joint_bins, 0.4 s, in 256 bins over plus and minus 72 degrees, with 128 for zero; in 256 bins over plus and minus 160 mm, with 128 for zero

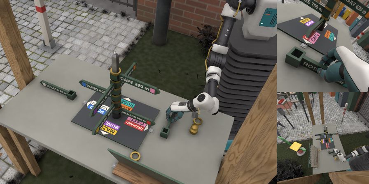R joints 27 9 57 -38 -87 111, 489 -450 28, 12 -20 -97, -32 -94 15, 6, tips 18 42 123, 22 63 125, 4 63 128, -10 40 66, -21 39 59. Torso joints 344. Base. Camera 1387 -584 1187, -68 -4 -73, -11 99 4

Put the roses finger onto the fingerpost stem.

128 128 130 128 127 127 0 128 128 128 128 128 128 128 128 128 128 128 128 128 128 128 128 128 128 128
